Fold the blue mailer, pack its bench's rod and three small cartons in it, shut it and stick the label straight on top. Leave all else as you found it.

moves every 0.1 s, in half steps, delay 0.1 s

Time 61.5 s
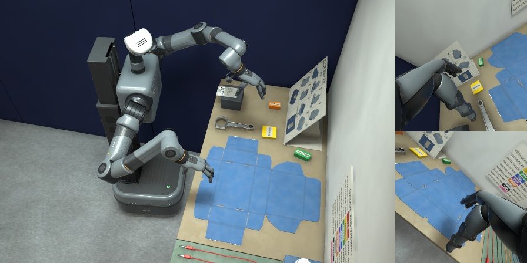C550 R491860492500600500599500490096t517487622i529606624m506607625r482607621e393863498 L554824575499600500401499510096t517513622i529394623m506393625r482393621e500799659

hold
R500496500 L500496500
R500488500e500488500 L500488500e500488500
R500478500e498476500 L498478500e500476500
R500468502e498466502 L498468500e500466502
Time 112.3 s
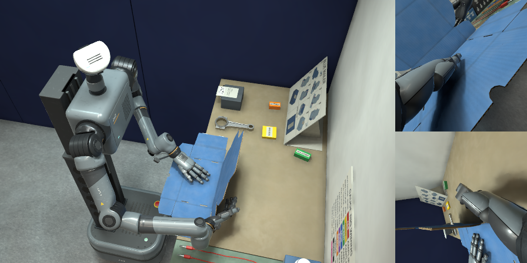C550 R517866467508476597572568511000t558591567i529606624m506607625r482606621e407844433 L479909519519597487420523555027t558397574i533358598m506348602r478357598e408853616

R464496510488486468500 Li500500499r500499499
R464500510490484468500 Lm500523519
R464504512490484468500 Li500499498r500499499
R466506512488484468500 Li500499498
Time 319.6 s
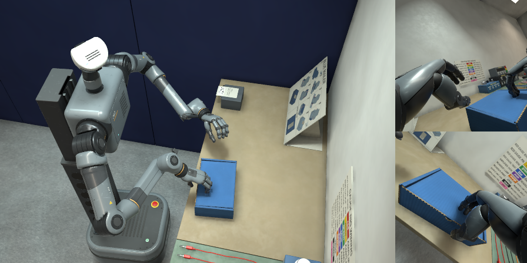C550 R491877488509600499599491488053t517512624i527582625m506580624r484582621e411826417 L514859540527548417448580529043t517483623i526424625m506423625r485423621e425826638

Rm500504501 Lt500520501i502479501m500481501r502528481
Lt501524499i502478499m500474500r502534461
Rm500504500 Lt501520497i502482497m500478499r501525452
Rm500504500 Li501490497r500511468
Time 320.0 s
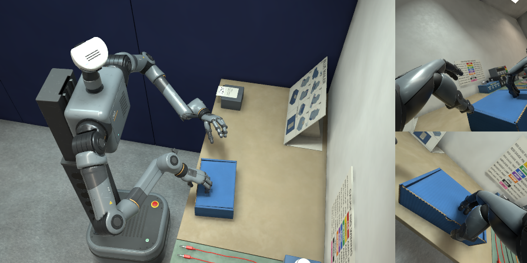C550 R491877488509600499599491488054t517512624i527581625m506581625r484582621e411826417 L514859540527548417448580529087t517505624i528401626m506402626r487455593e425826638

Lm500495499
Ri500501500 Lr500500494
hold
hold
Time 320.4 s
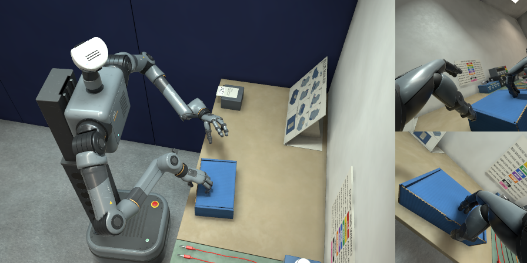C550 R491877488509600499599491488055t517512624i527581625m506584625r484582621e411826417 L514859540527548417448580529096t517513622i529397624m506393625r487460569e425826638

Rm500499500
hold
Ri500501500
Rm500499500
Rm500498500
hold
hold
Rm500498500
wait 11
R500480500t500502500i500497500m500496500r500497500 L498510544502490496500t500491502i500502501m500503500
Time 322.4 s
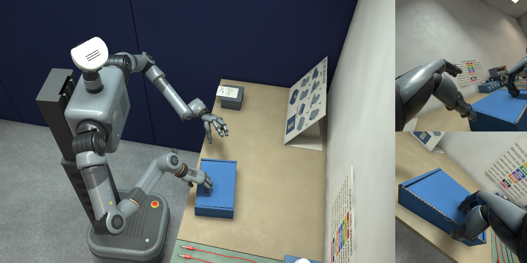C550 R492877488509600499599491488055t517512624i527582625m506582625r484582621e411826417 L514859540527548417448580529096t517513622i529396624m506393625r487460567e425826638

R500460500500498500500t500508500i499492500m500491500r501492500 L494518588504480490500t500485502i499507501m500508500
R504450500498492500500t500501500i500498500m500499500r501494500 L487520606506476490500t499483502i499511501m500512500
R510454500498484502500t500509499i500496500m500499500r500494500 L487520606506476490500t499487500i499511500m500512500
R516470496498474504500t500501500i500498500m500498500r500498500e516460478 L491522606506476490500t500490500i499509499m500512500
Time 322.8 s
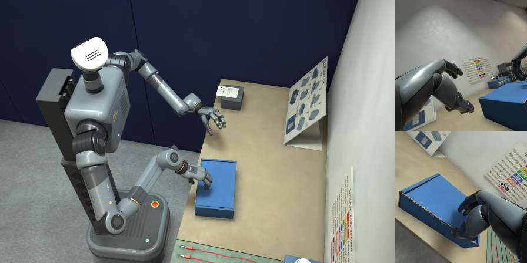C550 R492869488508600499599492492046t517516624i526578625m506577625r485576621e412824415 L513863558541549423449582525077t517498624i528405626m506403625r487460567e415824641

R522486494496466504500t500504500i500495500m500495500r500495500 L493524604506476490500t500489500i499509499m500512500
R522494494496464504500t500503500i499495500m500495500 L493524604504476490500t500486500i499510500m500512500
R522494494496464504500t500504500i500495500m500496500 L491524606504474490500t500487500i499512500m500512500
R522492496496464504500t500508498i500495499m500498499 L491524606506474490500t500490500i499512500m500512500
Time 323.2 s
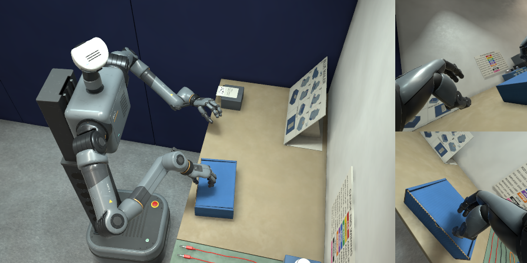C550 R496867487506600498598495517037t517520624i526573625m506573625r485571621e415816411 L511867581557548434451585519050t517484624i527417625m506417625r487460567e403822644

R522494496498464504500t501517496i499490498m500495499 L491524604506476490500t500492500i499512500m500512500
R520494494498464506500t500501500i500499500m500499500 L493524602506476490500t500499499i500502499m500502499
R520496492496464506500t500504500i500497500m500498500 L493524602506476490500t501488497i500506499m500506498r500500498e482502496
R522494494496464504500t499491502i500505501m500501501 L493524604506476490500t500499500i500503500m500504500r500500501e488504494
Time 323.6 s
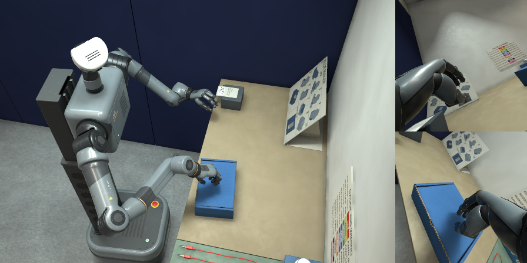C550 R501865486503600496590499543022t517530622i525567624m506570624r485571621e418808409 L510872604572546448454588515032t517476624i526428624m506428624r487460567e396822643

R522494496498464504500 L495524604506474490500t500493499i500506500m500505500r500500499e490510490
R520494496498464504500 L495524604506472488500t499504501i500500501m500499501r500500501
R520494496496464504500 L497522602506472488500t500498500i500501500m500501500
R522492494496464504500 L499522602506472488500t500504501i500499500m500500501
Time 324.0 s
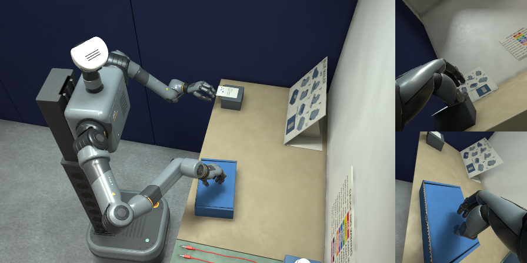C550 R505865485501600494575503566031t517523623i526570625m506570625r485571621e424800408 L509877627584542465459591511023t517472623i525432625m506431624r487460566e393824641

R522494496496464504500 L499520594506472490500m500501500
R522494496496464504500 L500512558504482494500
R520494496496464506500 L500504520
R518494496496464506500
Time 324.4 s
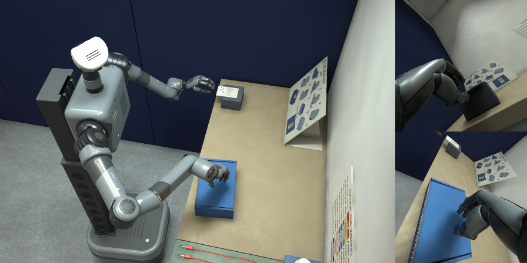C550 R510863484500600491555508583031t517523623i526570625m506570625r485571621e430795410 L509880643590538479463593508026t517474624i525432624m506432624r487460567e395829638

R520494494496464504500e534488518
R520494496496464504500e534490520
R520494496496464504500
R520494496496464504500
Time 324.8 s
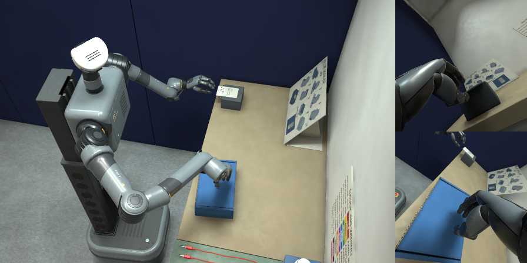C550 R514862483500599488530512595031t517523623i526570625m506570625r485571621e437793414 L509880643590538480463593508026t517475624i525432624m506432624r487460567e395829638

R520496496496464504500
R520496496496464504500
R518496496496466504500
R510496498498478504500
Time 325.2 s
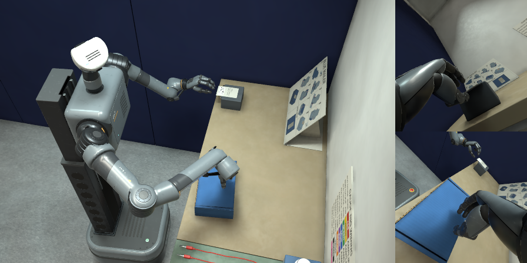C550 R518861482501599485503515599031t517523623i526570625m506570625r485571621e444794420 L509880643590538480463593508026t517475624i525432624m506432624r487460567e395829638

hold
hold
R500500498
hold
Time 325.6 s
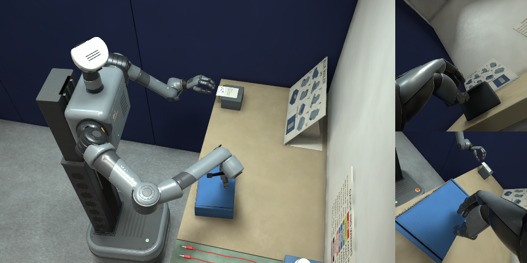C550 R519861481500599485496515599031t517523623i526570625m506570625r485571621e447794423 L509880643590538480463593508026t517475624i525432624m506432624r487460567e395829638

R500500500 L504502500
L522504496
L538504492500502500500
L538504490
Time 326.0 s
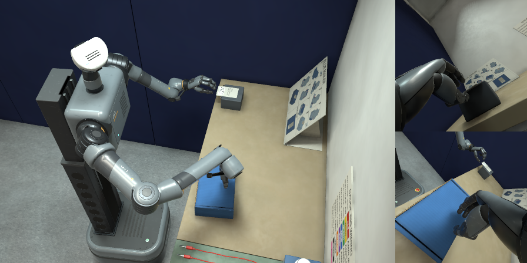C550 R519861481500599485497515599031t517523623i526570625m506570625r485571621e447794423 L512881643590537479463593508026t517475624i525432624m506432624r487460567e396830637

L532502492500502500500
L524502494
L520500494
L512500496
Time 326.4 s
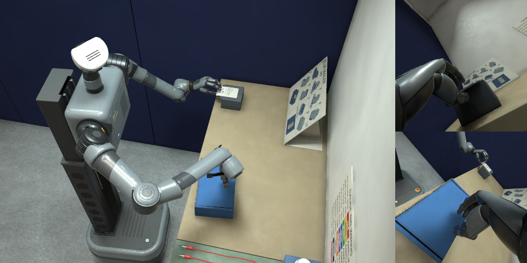C550 R519861481500599485497515599031t517523623i526570625m506570625r485571621e447794423 L519882641590538478463593508026t517475624i525432624m506432624r487460567e403832636

hold
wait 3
Lt500497500i500502500m500502500
Lt500494500i500504500m500505500
Li500504500
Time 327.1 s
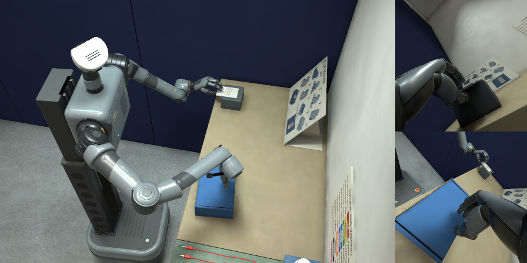C550 R519861481500599485497515599031t517523623i526570625m506570625r485571621e447794423 L520881641590538478463593508026t517474624i525432624m506432624r487460567e404832636

Lt500495500i500504500m500505500
Lt500495500i500504500m500505500
Lt500495500i500504500m500505500
Lt500495500i500505500m500505500
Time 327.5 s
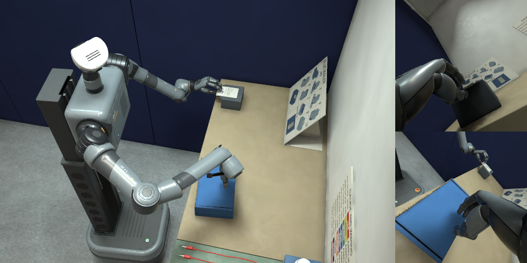C550 R519861481500599485497515599031t517523623i526570625m506570625r485571621e447794423 L520881641590538478463593509013t517468624i525437625m506438624r487460567e404832636

Lt500495500i500505500m500505500
Lt500495500i500505500m500505500
Lt500495500i500505500m500505500
L500498500t500496500i500505500m500505500
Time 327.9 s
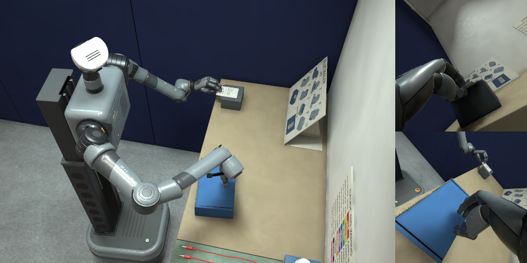C550 R519861481500599485497515599031t517523623i526570625m506570625r485571621e447794423 L520881641590538478463593509002t517462624i524443625m506444625r487460567e404832636

L498486500t500498499i500502500m500501499
L498472500t501492497i500502499m500503498r500500499
L492456502t501486495i500504498m500505497r500500497
L486440500t502484494i500506497m500507496e462466524
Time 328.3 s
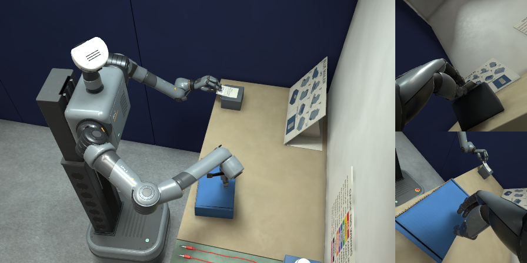C550 R519861481500599485497515599031t517523623i526570625m506570625r485571621e447794423 L520879641590538478463593509000t517460624i524446625m506446625r487460567e402831637

L484436482i499507497r500500497
L484442460500498500500i499508497m500508497r500500497
L488462436500496500500m500507497r500500497
L492482418500494498500r500500497
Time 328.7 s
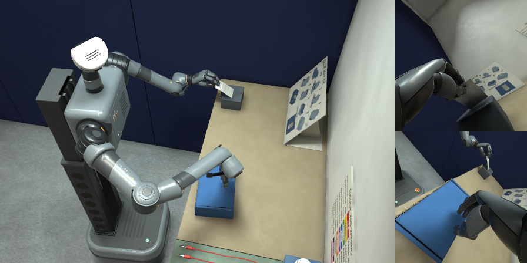C550 R519861481500599485497515599031t517523623i526570625m506570625r485571621e447794423 L517866637590538479463593508000t517458623i524445624m506447624r487460563e392825640

L494492410500494498500r500500497
L495496408500494500500
L493496408500496500500r500499497
L493496408500496500500
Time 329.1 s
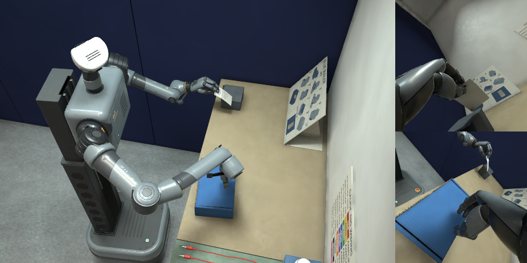C550 R519861481500599485497515599031t517523623i526570625m506570625r485571621e447794423 L516864619591538483463593507000t517458623i524445624m506447624r487460559e384832631

L493496408500496500500e478536442
L495496408500494500500r500499499e480534436
L495498408500494500500e482534428
L495496408500496500500
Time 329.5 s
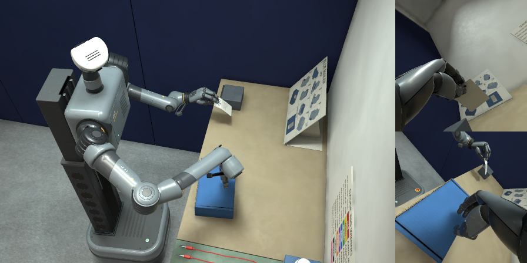C550 R519861481500599485497515599031t517523623i526570625m506570625r485571621e447794423 L514863599592538487463593505000t517458623i524445624m506447624r487459557e378840618

L493496408500496500500
L493496408500494500500
L493496408
L495496408500496500500
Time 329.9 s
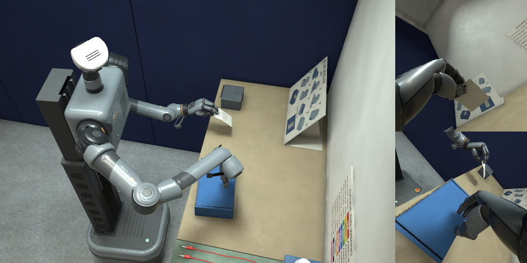C550 R519861481500599484497516599031t517523623i526570625m506570625r485571621e447794423 L513862579592538491462593504000t517458623i524445624m506447624r487458557e375846600

L495498408500494500500
L495498408498494500500
L495496408500496500500e502502450
L495496408500496500500e508502474
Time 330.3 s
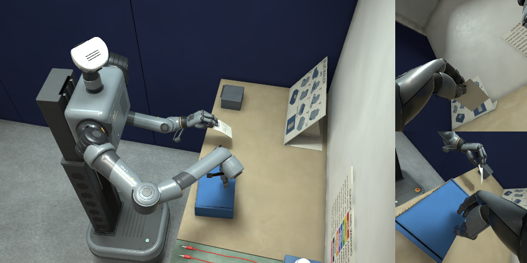C550 R519861481500599485497515599031t517523623i526570625m506570625r485571621e447794423 L512861559592538494462593502000t517458623i524445624m506447624r487458557e374848582

L494496410500496500500e514504480
L494496410498496500500e520506484
L495498408500496500500e528510490
L495496406500494500500e536514494
